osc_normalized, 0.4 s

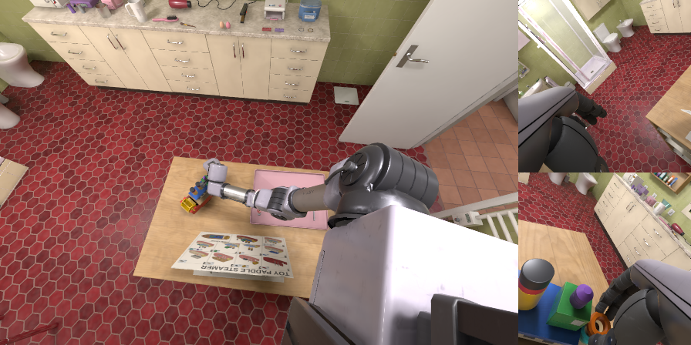R 549 -342 92, 0 0 -100, 84 -55 0, 25, tips 14 24 124, 22 64 125, 5 64 125, -12 43 56, -28 40 51. L 242 294 698, 0 0 -100, -100 0 0, 96, tips 15 12 123, 26 -105 124, 5 -106 125, -16 -106 122, -40 -102 103. Base. Head -69 65. Camera 181 -56 980, 15 -39 -91, -94 -35 0

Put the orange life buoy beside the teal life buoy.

[0.008, -0.006, -0.016, 0.000, 0.000, 0.000, 0.80, 0.000, 0.000, 0.000, 0.000, 0.000, 0.000, 0.000, 0.000, 0.000, 0.000, 0.000, 0.000, 0.000, 0.000, 0.000, 0.000, 0.000, 0.000, 0.000, 0.000, 0.000, -1.00, 0.000, 0.000, 0.000, 0.000, 0.000, 0.000, 0.000, 0.000, 0.000, 0.000, 0.000, 0.000, 0.000, 0.000, 0.000, 0.000, 0.000, 0.000, 0.000, 0.000]
